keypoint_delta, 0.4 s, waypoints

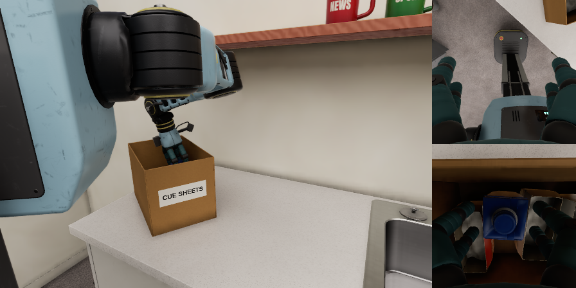R -143 329 855, 19 98 9, 44 0 -90, 69, tips 19 -43 131, 19 43 131, -19 42 131, -19 -43 131. L -413 -30 569, 0 100 0, 100 0 9, 112, tips 19 66 131, 19 -66 131, -19 -66 131, -19 66 131. Camera 454, -1 29 96, 100 4 0

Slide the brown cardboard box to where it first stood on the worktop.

R449388467518495513523494505t500499500i500500500m500501500r500499500 L499500500501500499501500499
